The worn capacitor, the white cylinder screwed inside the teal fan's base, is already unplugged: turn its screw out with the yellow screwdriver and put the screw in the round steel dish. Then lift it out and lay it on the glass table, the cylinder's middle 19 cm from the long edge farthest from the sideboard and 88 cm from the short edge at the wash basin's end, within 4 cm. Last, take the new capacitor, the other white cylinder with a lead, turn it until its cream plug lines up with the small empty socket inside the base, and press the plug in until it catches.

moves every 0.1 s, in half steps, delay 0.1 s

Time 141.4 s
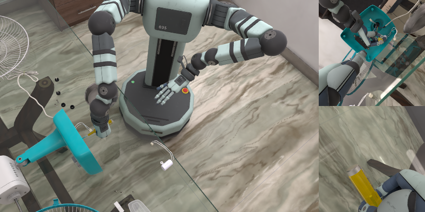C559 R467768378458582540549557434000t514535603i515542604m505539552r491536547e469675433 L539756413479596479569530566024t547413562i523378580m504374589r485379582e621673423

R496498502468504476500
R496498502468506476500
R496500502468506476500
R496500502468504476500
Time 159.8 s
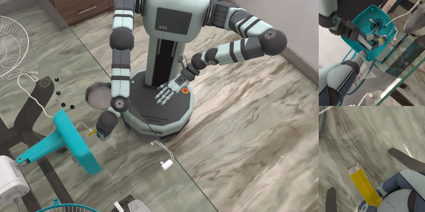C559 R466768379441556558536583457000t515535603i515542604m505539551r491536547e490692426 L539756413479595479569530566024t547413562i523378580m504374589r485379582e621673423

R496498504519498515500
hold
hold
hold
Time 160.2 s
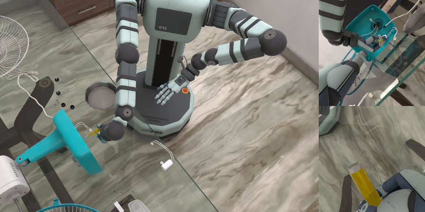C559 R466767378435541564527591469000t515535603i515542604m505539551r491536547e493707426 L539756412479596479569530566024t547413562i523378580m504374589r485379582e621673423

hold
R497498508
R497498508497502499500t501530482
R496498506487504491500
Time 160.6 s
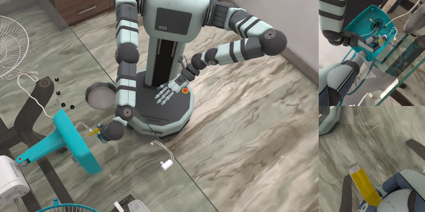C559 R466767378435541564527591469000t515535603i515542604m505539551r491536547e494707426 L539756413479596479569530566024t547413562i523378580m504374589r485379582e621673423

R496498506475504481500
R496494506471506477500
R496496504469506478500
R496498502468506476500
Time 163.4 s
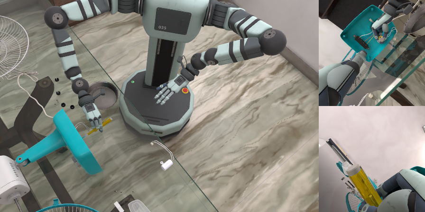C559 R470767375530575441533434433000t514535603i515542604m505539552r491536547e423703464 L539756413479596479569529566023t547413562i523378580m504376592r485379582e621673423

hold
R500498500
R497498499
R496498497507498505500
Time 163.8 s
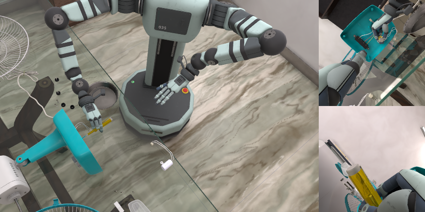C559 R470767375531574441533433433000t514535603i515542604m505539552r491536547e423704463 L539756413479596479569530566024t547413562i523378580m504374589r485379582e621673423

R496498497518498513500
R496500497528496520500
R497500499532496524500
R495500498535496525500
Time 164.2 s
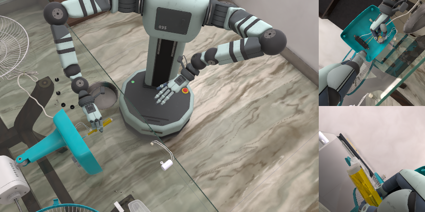C559 R470768375524585452541447426000t514535603i515542604m505539551r491536547e423698463 L539756413479596479569530566024t547413562i523378580m504374589r485379582e621673423

R496500500534496523500
R496500500534498523500
R496500500534496523500
R495500498535496525500
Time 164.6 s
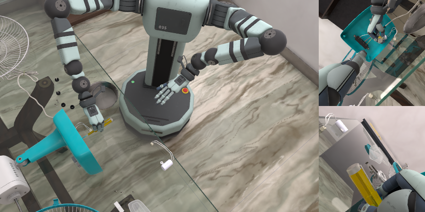C559 R470768376509596474550473418000t514535603i515542604m505539551r491536547e428686459 L539756413479596479569530566024t547413562i523378580m504374589r485379582e621673423

R495500498533496526500
R496500500533498526500
R494500501534498523500
R494500501534498523500
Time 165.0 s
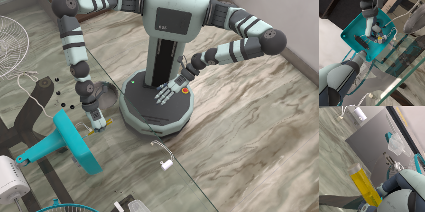C559 R469768377492600497555502417000t514535603i515542604m505539551r491536547e437677451 L539756413479596479569530566024t547413562i523378580m504374589r485379582e621673423

R494502501535496525500 Lm500501500
R496500500535496525500
R494500501535498525500 Lm500497496
R494502501534498523500
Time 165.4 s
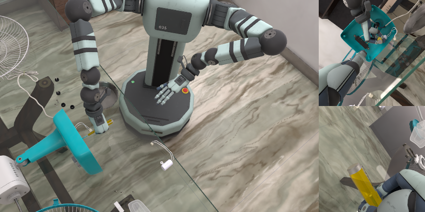C559 R468768377475595520555531422000t514535603i515542604m505539551r491536547e451672442 L539756413479596479569530566023t547413562i523378580m504376592r485379582e621673423

R494502501532498524500
R494500501533498526500
R492500502535496525500
R492500502535496525500
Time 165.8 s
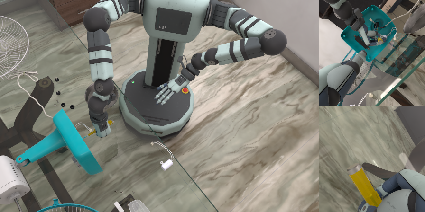C559 R467768378458582539549557434000t514535603i515542604m505539551r491536547e467674434 L539756413479596479569530566024t547413562i523378580m504374589r485379582e621673423

R493500504532498524500
R493500504532498524500
R492500502532498524500
R494500501532498524500t502530482
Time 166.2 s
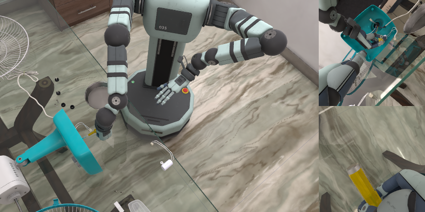C559 R467768378445562555539578451000t515535603i515542604m505539551r491536547e484685427 L539756413479596479569530566024t547413562i523378580m504374589r485379582e621673423

R495500503532496524500
R495498503521496516500e513574500
R494498505512498510500
R492496506507502505500
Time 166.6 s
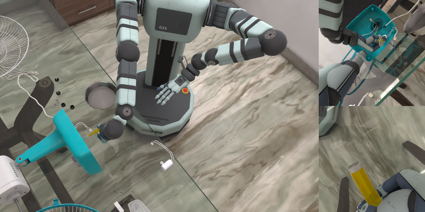C559 R466767378436544563529590467000t515535603i515542604m505539551r491536547e494704426 L539756412479596479569530566024t547413562i523378580m504374589r485379582e621673423

Rt501530482
R492498506501502502500
hold
hold
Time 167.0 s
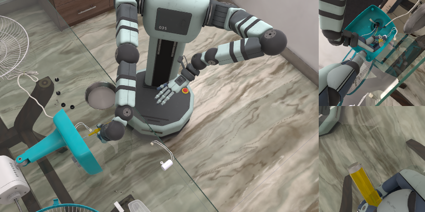C559 R466767378435541564527591469000t515535603i515542604m505539551r491536547e493707426 L539756413479596479569530566024t547413562i523378580m504374589r485379582e621673423

R494498505 Lm500501500
R495498507
R497498508499502498500 Lm500497496
R496496506487504491500
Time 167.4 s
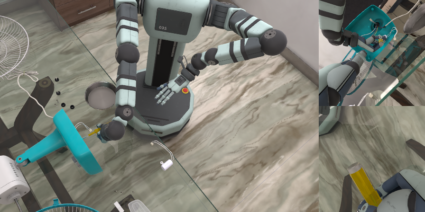C559 R466767378435541564527591469000t515535603i515542604m505539551r491536547e494706426 L539756413479596479569530566023t547413562i523378580m504376592r485379582e621673423

R496496504475506481500
R496494506469506478500
R496496504469504478500
R495496503468504476500
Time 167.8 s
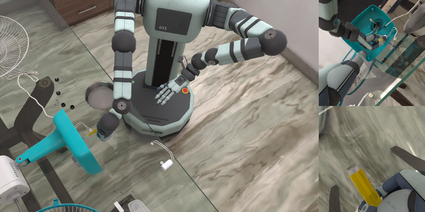C559 R467767379442557558536582456000t514535603i515542604m505539551r491536547e490691426 L539756413479595479569530566024t547413562i523378580m504374589r485379582e621673423

R496498502468506476500
R496498502468506476500
R496498502468506476500
R496496502468506476500
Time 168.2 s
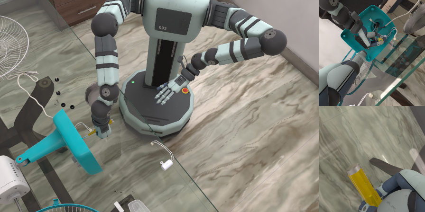C559 R467768378456580542548560436000t514536603i515542604m505539552r491536547e474677431 L539756413479596479569530566024t547413562i523378580m504374589r485379582e621673423

R496498500468506476500
R496498502468506476500
R496498502468506476500
R496498502467504474500
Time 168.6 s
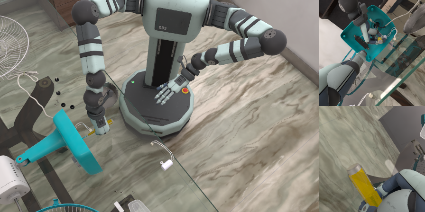C559 R468768378472593522554535423000t514536603i515542604m505539552r491536547e457672439 L539756413479596479569530566024t547413562i523378580m504374589r485379582e621673423

R496500502468504476500
R496500502468504476500
R496500502468504476500
R497502504470504475500
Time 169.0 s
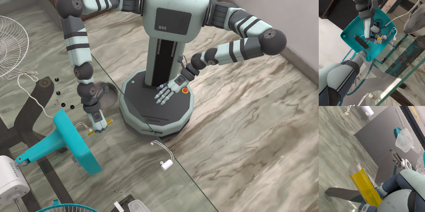C559 R469768377490599500555506417000t514536603i515542604m505539552r491536547e443674448 L539756413479596479569530566024t547413562i523378580m504374589r485379582e621673423

R497502504470504475500 Lm500501500
R496502502468504476500
R497500504468504476500 Lm500497496
R497500504468504476500
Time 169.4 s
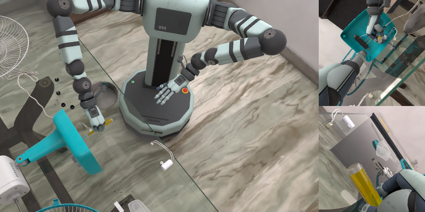C559 R470768376507597477551477417000t514536603i515542604m505539552r491536547e431681456 L539756413479596479569530566023t547413562i523378580m504376592r485379582e621673423

R499502503468504476500
R501502502469504478500
R501502502469504478500
R501500502468504476500
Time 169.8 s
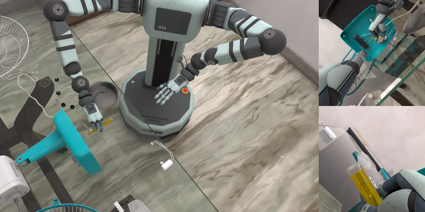C559 R470768375521587455542450424000t514536603i515542604m505539552r491536547e425692462 L539756413479596479569529566024t547413562i523378580m504374589r485379582e621673423

R502500504471502477500
R502500504481500485500
R503498501493500495500
hold
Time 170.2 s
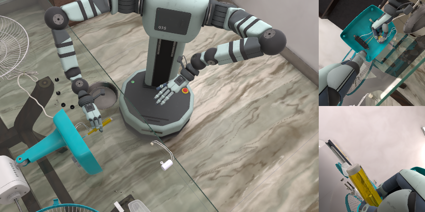C559 R470767375531575441533433433000t514536603i515542604m505539552r491536547e423703463 L539756413479596479569529566024t547413562i523378580m504374589r485379582e621673423

R503498501
hold
R497500499
R496500497501500502500
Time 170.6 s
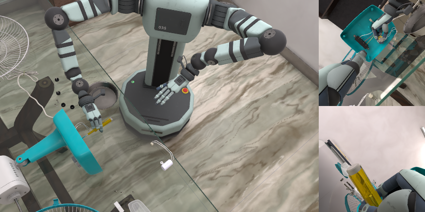C559 R470767375531574441533433433000t514536603i515542604m505539552r491536547e423703463 L539756413479596479569529566024t547413562i523378580m504374589r485379582e621673423

R494500496512498510500
R496500496525496519500
R496498497531498522500
R495500498534498523500
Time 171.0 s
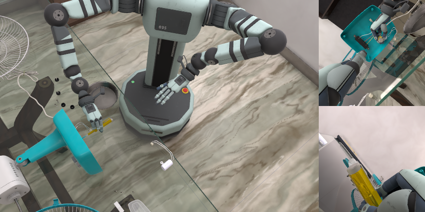C559 R470768375525583450540444428000t514536603i515542604m505539551r491536547e424698462 L539756413479596479569530566024t547413562i523378580m504374589r485379582e621673423

R495500498534496523500 Lm500501500
R495500498534496523500 Lm500497497
R496500500534496523500
R494500501535496525500
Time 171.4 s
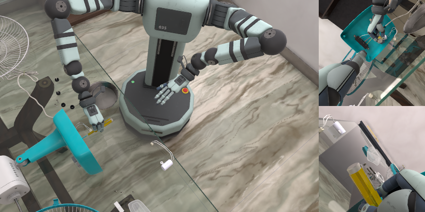C559 R470768376511595471550469419000t514535603i515542604m505539551r491536547e428686459 L539756413479596479569530566024t547413562i523378580m504374589r485379582e621673423

R496500500535498525500 Lm500500499
R495500498532498524500 Lm500500499
R495500498534498523500
R494500501534496523500 Lm500501500
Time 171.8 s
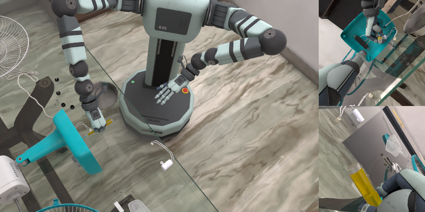C559 R469769377494600494555498416000t514535603i515542604m505539551r491536547e437677452 L539756413479596479569530566024t547413562i523378580m504374590r485379582e621673423

R494500501534496523500 Lm500497496
R494500501535498525500
R494502501535498525500
R494502501532498524500
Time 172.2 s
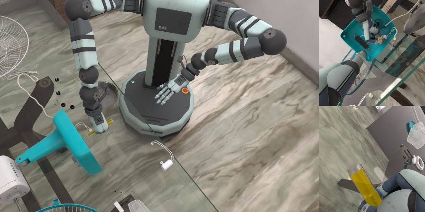C559 R468768377479597514556524420000t514535603i515542604m505539551r491536547e450672443 L539756413479596479569530566024t547413562i523378580m504375590r485379582e621673423

R494500501532498524500
R494500501535498525500
R494502501535496525500
R492502502532496524500
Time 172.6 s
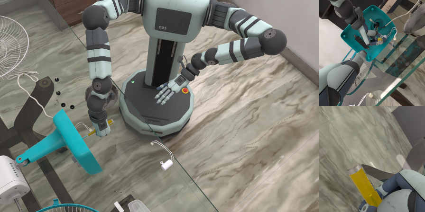C559 R468768378460584537550554432000t514535603i515542604m505539551r491536547e466673435 L539756413479596479569530566024t547413562i523378580m504374589r485379582e621673423

R492500502532498524500
R492500502533498526500
R492500502535498525500
R492500502534498523500
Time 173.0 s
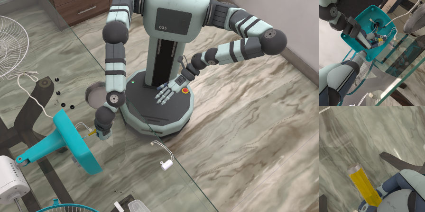C559 R467768378446565553541576449000t514535603i515542604m505539551r491536547e483683428 L539756413479595479569530566024t547413562i523378580m504374589r485379582e621673423

R493500504532498524500
R493500504529496523500
R494498505519498515500
R494498505508500507500
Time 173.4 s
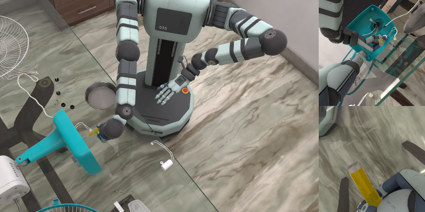C559 R466767378435543563528590468000t515535603i515542604m505539551r491536547e494704426 L539756413479596479569530566024t547413562i523378580m504374589r485379582e621673423

Lm500501500
Lm500497497
hold
R495498507
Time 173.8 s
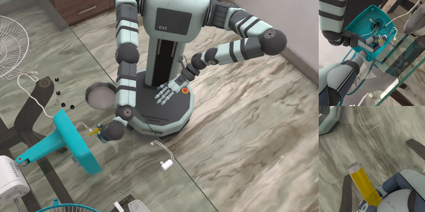C559 R466767378435541564527591469000t515535603i515542604m505539551r491536547e494708426 L539756413479595479569530566024t547413562i523378580m504374589r485379582e621673423

R497498508499502498500 Lm500500499
R496498506487504491500 Lm500500499
R495498507475506481500
R494494505469506478500 Lm500501500
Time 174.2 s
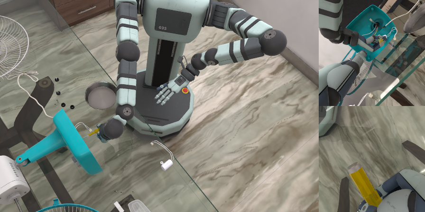C559 R466768378438548562531588463000t515535603i515542604m505539551r491536547e494703426 L539756412479596479569530566024t547413562i523378580m504374590r485379582e621673423

R496496504468504476500 Lm500497496
R497496504468504476500
R496496502468506476500
R496496500468506476500
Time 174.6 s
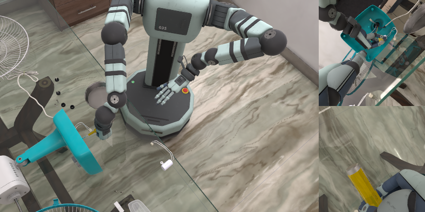C559 R467768379449570550543571444000t514536603i515542604m505539552r491536547e482683428 L539756413479596479569530566024t547413562i523378580m504374590r485379582e621673423

R496498500468506476500
R496498502468506476500
R496498502467506474500
R496498502467506474500
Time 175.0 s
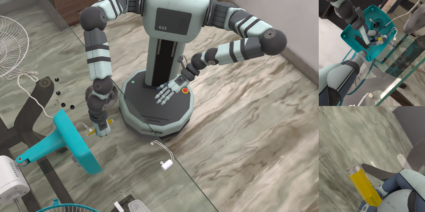C559 R468768378464587533552548429000t514536603i515542604m505539552r491536547e464674435 L539756413479596479569530566024t547413562i523378580m504374589r485379582e621673423

R496500502468506476500
R496500502468504476500
R496500502468504476500
R496500502468504476500
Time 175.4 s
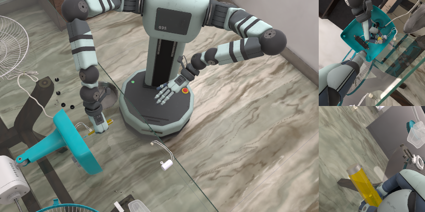C559 R468768377479597514555524420000t514536603i515542604m505539552r491536547e448674444 L539756413479596479569530566024t547413562i523378580m504374589r485379582e621673423

R496500502468506476500
R497500504468506476500
R497502504470504475500 Lm500501500
R497502504470502475500 Lm500497497
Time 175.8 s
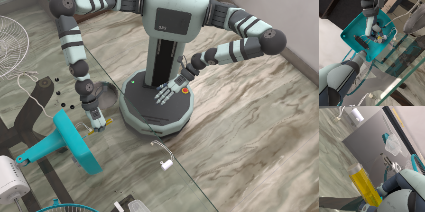C559 R469768377496600491554495416000t514536603i515542604m505539552r491536547e435679453 L539756413479596479569530566024t547413562i523378580m504374589r485379582e621673423

R498502501468504476500
R498500501468504476500
R499500503468504476500 Lm500500499
R499500503468504476500 Lm500500499
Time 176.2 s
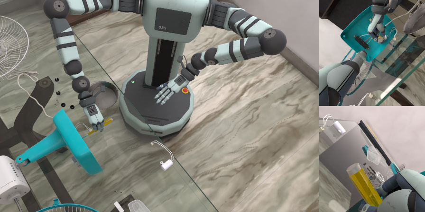C559 R470768376515593466547463420000t514536603i515542604m505539552r491536547e426688461 L539756413479596479569530566025t547413562i523378580m504372587r485379582e621673423

R502502504468504476500
R501500502468504476500 Lm500501500
R501500502470502479500 Lm500497496
R501500502480502487500
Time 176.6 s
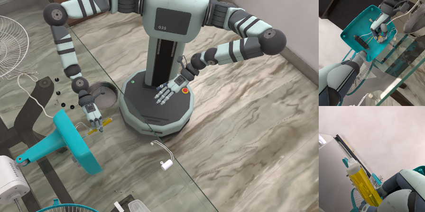C559 R470767375528579445536438430000t513536603i515542604m505539552r491536547e423700464 L539756413479596479569529566023t547413562i523378580m504376591r485379582e621673423

hold
R503498501499500498500
hold
hold
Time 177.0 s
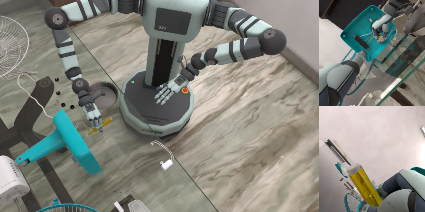C559 R470767375530574440533433433000t513536603i515542604m505539552r491536547e423704464 L539756413479596479569530566024t547413562i523378580m504374589r485379582e621673423

R499498498
R496498496503498501500
R493500495513498509500
R494500496525498519500
R495500498531496522500
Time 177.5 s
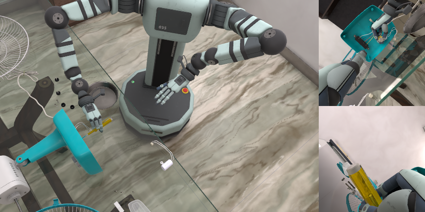C559 R470767375529577444535436431000t514536603i515542604m505539551r491536547e423702464 L539756413479596479569530566024t547413562i523378580m504374589r485379582e621673423

R496502500534496523500
R495500498534496523500
R495500498532498524500
R496500500532498524500
